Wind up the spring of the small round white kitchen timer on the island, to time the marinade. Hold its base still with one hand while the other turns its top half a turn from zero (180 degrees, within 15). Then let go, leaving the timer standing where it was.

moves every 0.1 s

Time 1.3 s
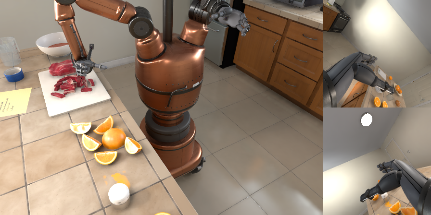C539 R439605444585487450449462423080t513490603i518589604m503590605r489590602e407550495 L550555423455494411412485545081t513510603i518411604m503411605r489410602e560510534

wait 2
Li501500500r500509501
Lm501500500r500536496
Li502500500m502500500r502554473
Lr502545457
Lr502522461
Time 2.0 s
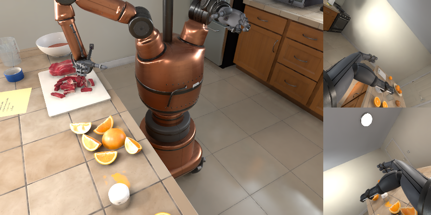C539 R439605444585487449449462423080t513490603i518589604m503590605r489590602e407550495 L550555423455494411412485545081t513510603i519411604m505411605r490456589e560510534

hold
hold
Lr500499496
hold
Ri501500500r500491501
Rm501500500r500464495
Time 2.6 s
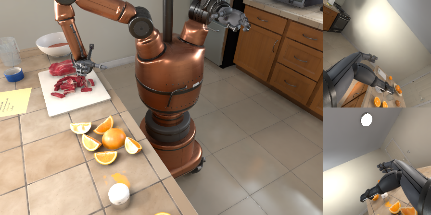C539 R439605444585487449449462423080t513490603i518589604m503590605r489588602e407550495 L550555423455494411412485545081t513511603i520411604m505411605r491466556e560510534

Ri502500500m502500500r502446473
Rr502456456
Rr502479460
hold
hold
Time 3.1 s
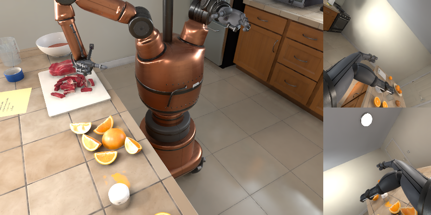C539 R439605444585487449449462423080t513489603i520589604m505590605r491534559e407550495 L550555423455494411412485545081t513511603i520411604m505411605r491466556e560510534

R500499499500500501500r500500497 L499501499
R502499493502501505500 L494506495501502498500
R505498485503503511500 L488512489503504496500
R507496477504504516500 L483518483504506494500
R508495472506505520500 L478521479505507492500
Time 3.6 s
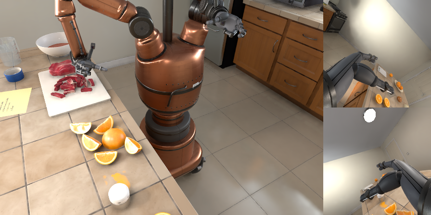C539 R440605440585498447451458423080t513489603i520589604m505590605r491534556e412545493 L547559420452498412413487548081t513511603i520411604m505411605r491466556e557512529

R509494469506505522500 L476522477506508491500
R510494468506505522500 L475521477505508491500
R511494466507504521500 L475521477505508492500
R511494465508504521500 L475520477506508492500
R512494464508504521500 L475520477506508492500
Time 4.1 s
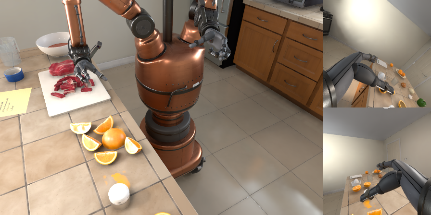C539 R445604422574537443463451421080t513489603i520589604m505590605r491534556e427529488 L533571408440515421420495560081t513511603i520411604m505411605r491466556e550518516

R512494463508503521500 L475520477505508492500e483514479
R513494461508502521500 L475520477505508492500e483516479
R513493458509502521500 L474521477505508491500e486517479
R514494457510502519500 L476522478505507491500
R516494455511501519500 L476522478505507492500
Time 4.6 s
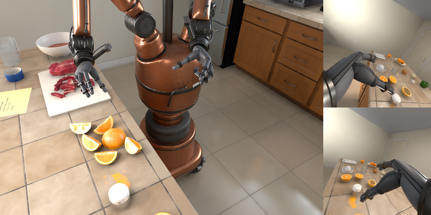C539 R451603399547572450481453414080t513489603i520589604m505590605r491534556e439521487 L518584394433534434430501571081t513511603i520411604m505411605r491466556e543527504

R516495453511499518500 L476523479505508492500
R516496451512497517500 L477524479505508492500
R516497451512495515500 L479525480505507492500
R517498452511493514500 L480525482505507493500
R514500454509492512500e468545469 L482525484505506493500
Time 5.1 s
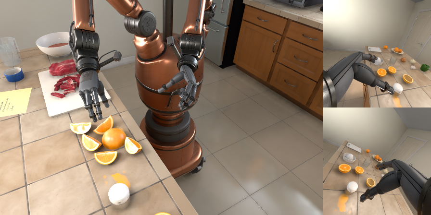C539 R460602373525592470501469405080t513489603i520589604m505590605r491534556e437529475 L506598384431550447441503581081t513511603i520411604m505411605r491466556e538539493

R510500455507490510500e467557465 L483525485504506493500
R510501458506487507500 L483525486504506494500
R511502460504486507500 L486525487504506494500
R511503466502486506500 L488523489503505495500
R508503477500489504500 L493517492502503497500
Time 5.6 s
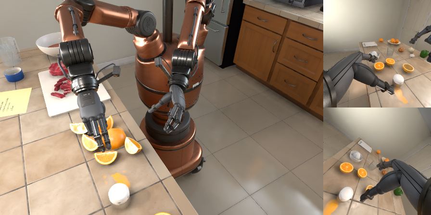C539 R465603351516597483526479406080t513489603i520589604m505590605r491534556e430557455 L498612377433561459450504587081t513511603i520411604m505411605r491466556e536553485

R503502488499493502500 L495511496501502498500
R501500496 L497504499
hold
hold
hold
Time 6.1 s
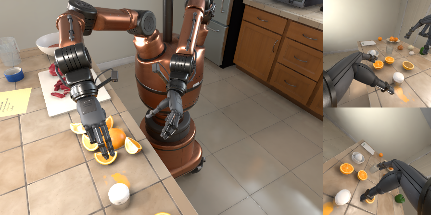C539 R466603348516597484532479408080t513489603i520589604m505590605r491534556e432562452 L496615375433563460452504588081t513511603i520411604m505411605r491466556e536557483

R499501500 L500501501
R499504500e499507500 L500505501e500505500
R500511500e499513500 L500511501e500512500
R500518501e500519500 L500518500e500519500
R501523500e500522500 L500523500e500523500
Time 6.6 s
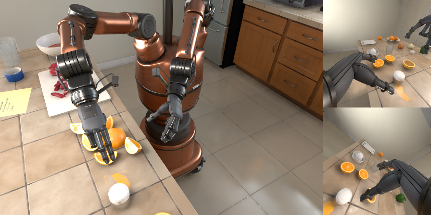C539 R466607348516597484532479407080t513489603i520589604m505590605r491534556e432567452 L496619376433563460452504588081t513511603i520411604m505411605r491466556e536561483

R500527500e499525500 L500528500e500526499
R500526500e499524500 L501526500e500524499
R500521501e500521500 L501520500e500521500
R500520501e500521500 L500520501e500521500
R500520501e500521500 L500520501e500521500
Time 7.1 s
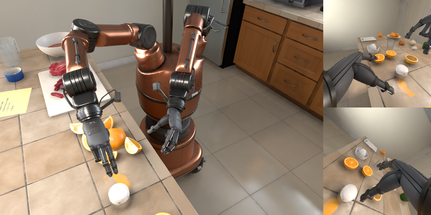C539 R466621348516597484532479408080t513489603i520589604m505590605r491534556e431579452 L496633376433563460452504588081t513511603i520411604m505411605r491466556e535574483

R500522500e500522500 L500522500e500522500
R500521500e500521500 L500520500e500521500
R500520500e500521500 L500520500e500520500
R500518501e500520500 L500518501e500519500
R500519501e500520500 L500519501e500520500
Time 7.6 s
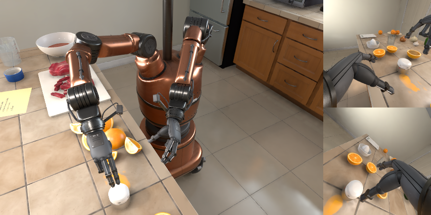C539 R466633348516597483532479408080t513489603i520589604m505590605r491534556e431591452 L496644376433563460452504587081t513511603i520411604m505411605r491466556e535585483

R500518500e501520500 L500518500e500520501
R500513500e501518500 L500513500e500517501
L500506500
R501500501 L500501501
hold
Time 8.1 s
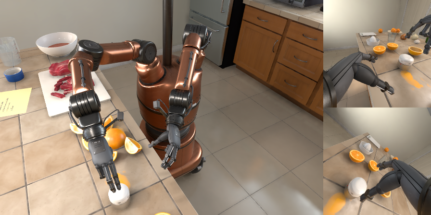C539 R465638348516597483532479408080t513489603i520589604m505590605r491534556e432597452 L496650375433563460452504588081t513511603i520411604m505411605r491466556e536591483

hold
hold
R498506498503500500500
R497511496506499500500
R499517494508499500500
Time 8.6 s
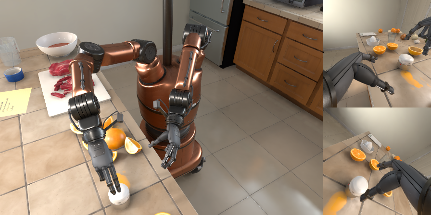C539 R465641347516598488532483407080t513489603i520589604m505590605r491534556e433600450 L496650376433563460452504587081t513511603i520411604m505411605r491466556e535591483

R500521495510500500500
R501523497511500500500
R502524498510500500500t500504501i500496501m500496500
R503523499506500500500t500506502i500495502m500497501
R503520501503500500500t500504501i500494501m500496500
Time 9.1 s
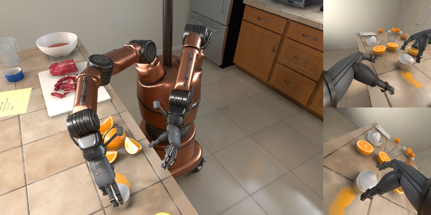C539 R466653346516599504532499405080t513492604i520586605m505587605r491534556e442608442 L496650375433563460452504587081t513511603i520411604m505411605r491466556e535591483

R502515502t500506500i500495500m500496500
R501509501
Rt500504500i500497500m500496500
R500501500t500505500i500496500m500495500
Rt500505500i500495500
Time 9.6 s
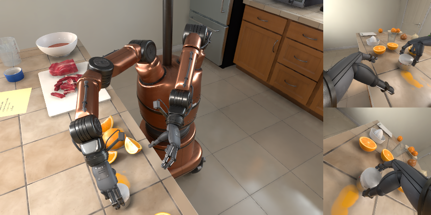C539 R466657346516599505532500405068t513499605i520579606m505581605r491534556e442610442 L496650375433563460452504588081t513511603i520411604m505411605r491466556e535591483

Rt500505500m500495500
Rt500505500i500496500m500495500
Rt500505500i500495500m500495500
Rt499500500i501500500m500495500
Ri500501500m500495500
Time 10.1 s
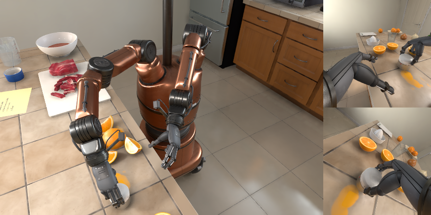C539 R466657346516599505532500405058t513504604i520575605m505575605r491534556e442610442 L496650376433563460452504588081t513511603i520411604m505411605r491466556e535591483

Rt500508500i500496500m500497499r500500499
Rt501518499i499492500m500494499r500500497
Rt502525498i499488500m500491499
Rm500490499
Rt501524497i499488499m500489498r500500498
Rt501523497r500500498
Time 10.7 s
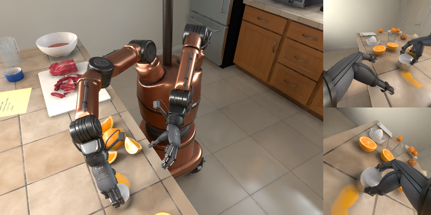C539 R466658346516599505532500405055t513506605i520574605m505574605r491534552e442610442 L496650376433563460452504588081t513511603i520411604m505411605r491466556e535591483

R501495501r500500498
R502487503500499500500
R507480510500498500500i499488500r500500498
R515477522500496500500
R522484533500496500500e476475521
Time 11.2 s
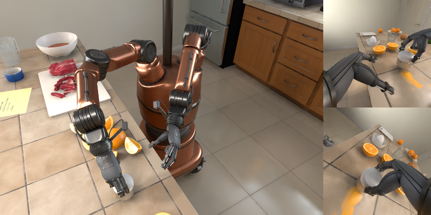C539 R471650352516599506536500407055t512506605i520574605m505574605r491534549e439604445 L496650375433563460452504588081t513511603i520411604m505411605r491466556e536591483

R526494539501496499500t502523497r500501498
R524506536501495499500
R518515526500495500500
R511518516500497500500
R505515508m500489499r500501499
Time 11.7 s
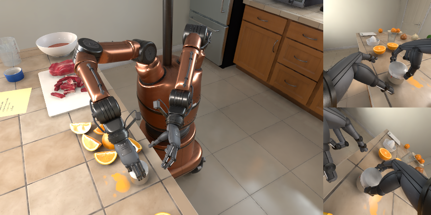C539 R480656366516599507542500409055t513506605i520574605m505574605r491535548e430597453 L496650375433563460452504588081t513511603i520411604m505411605r491466556e536592483

R501510503
hold
hold
hold
L499507499499500501500
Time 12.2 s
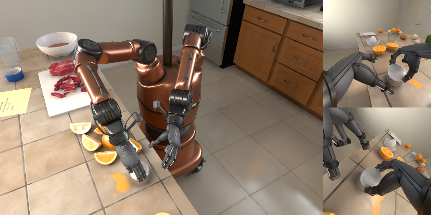C539 R480658367516598508542500409055t513506605i520574605m505574605r491536547e430597453 L496650375433563460452504588081t513511603i520411604m505411605r491466556e535592483

L497516498498500502500
L494523496497500504500
L490526494496501505500
L485525492495501506500
L482521490494500507500t500496501i500504501m500504500
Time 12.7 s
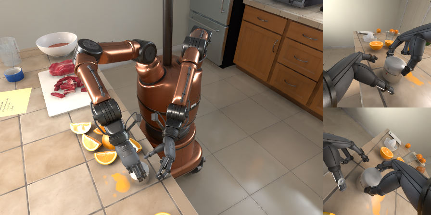C539 R480658367516598508542500409055t513506605i520574605m505574605r491536547e430597453 L492661373428555458452505588081t513511603i520411604m505411605r491466556e535604479

L480514490495500506500t500494502i500505502m500503501r500500499
L481509490497500504500t500496501i500506501m500504500
L485504492t500494500i500505500m500505500
L489502495m500504500
Lt500496500i500503500m500504500
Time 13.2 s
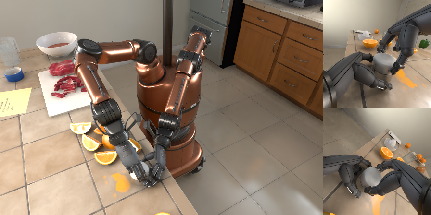C539 R480658367516598507542500409055t513506605i520574605m505574605r491536547e430597453 L483666368425549455452506587071t513502604i520419605m505417606r491466555e530619478

L498500500t500495500i500504500m500505500
L500499500499500500500t500495500i500505500
L500499500t500495500m500505500
Lt500495500i500499500m500505500
Lt500495500m500505500
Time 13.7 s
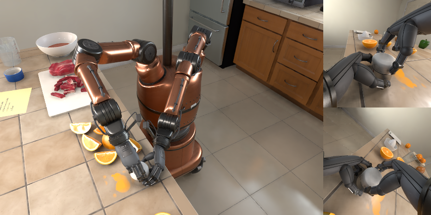C539 R480658367516598508542500409055t513506605i520574605m505574605r491536547e430597453 L483666368425548455452507587060t513496604i520422605m505424606r491466555e530620478

Lt500495500m500505500
Li500503500m500502499
Lt500487500i500507500m500506499r500500498
Lt501479498i500511500m500510498
Lt501478498m500511499r500500498
Lt501477497i499511500m500512499r500500498
Lr500500498
Li499511500r500500498
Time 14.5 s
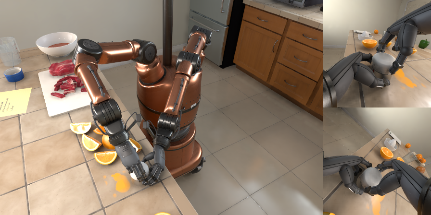C539 R480658367516598507542500409055t513506605i520574605m505574605r491536547e430597453 L483666368425548455452507587056t513493605i520424605m505426605r491466551e530620478

Lr500500498
L501499501
Lr500499498
hold
L500499500
Lr500499498
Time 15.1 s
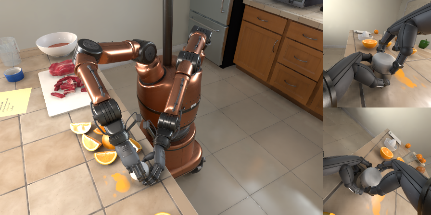C539 R480658367516598507542500409055t513506605i520574605m505574605r491536547e430597453 L483666368425549455452507587056t513493605i520424605m505425605r491465549e530620478

R500500500500505500500
R500500501500513500500
R500500501501520500500
R500500501501525500500e520468503
R500500501500527500500
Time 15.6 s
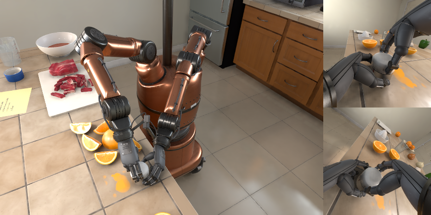C539 R480658367517598504517501401055t513506605i521574605m505574605r491536547e435587454 L483666368425549455452507587056t513493605i520424605m505425605r491464547e530620478

R500500501500527500500
R500500501501529500500e529478499
R501500501501532500500
R501500501500535500500
R501500501500539500500e523499491
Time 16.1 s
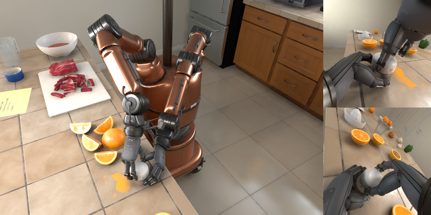C539 R480658367516598492456500410055t513506605i521574605m505574605r491536547e450576454 L483666368425549455452507587056t513493605i520424605m505425605r491464547e530620478

R501500501501542500500
R501500501501542500500
R502501501501538500500
R502501501500532500500
R501501502500522500500t501512500i499494500m501495500
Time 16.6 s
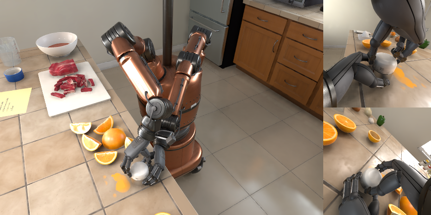C539 R481657367508598484410500457055t512506605i520574605m505573605r491536547e463580447 L483666368425549455452507587056t513493605i520424605m505425605r491464547e530620478

R501501501501510500500t501500500i501500500m500499500
R500501501t500498500i500502500m500502500
Rt500496500i500505500m500504500
Rt501491500i499508500m500510500r500499502
Rt501491500i499508500m500508500r500499504
